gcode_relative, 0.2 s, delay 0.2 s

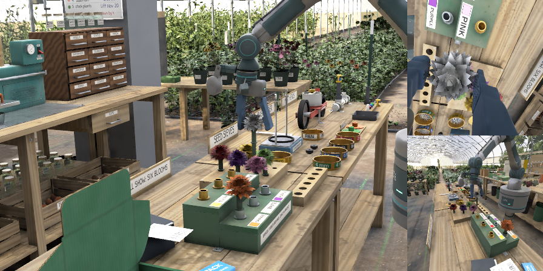R 625 -90 249, 8 -4 -100, 92 -37 9, 76. Base. Camera 642 1566 613, 6 -97 -23, -100 -6 -3

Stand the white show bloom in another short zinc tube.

G91 G1 X2.5 Y49.2 Z-0.8 A0.0 B0.0 C0.0 S75.0
